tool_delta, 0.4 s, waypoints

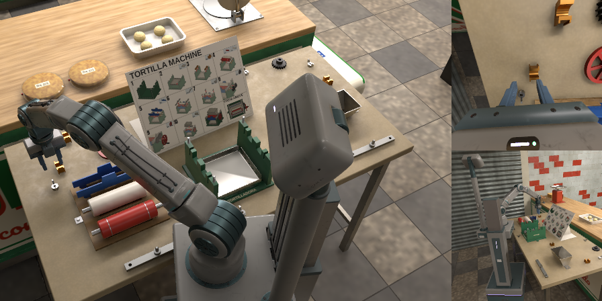R -510 1223 962, 0 100 -1, 85 1 52, 40. Base. Camera 2103, 3 76 65, 100 -4 0

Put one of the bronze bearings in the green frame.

R514518525500501504500 B500500500
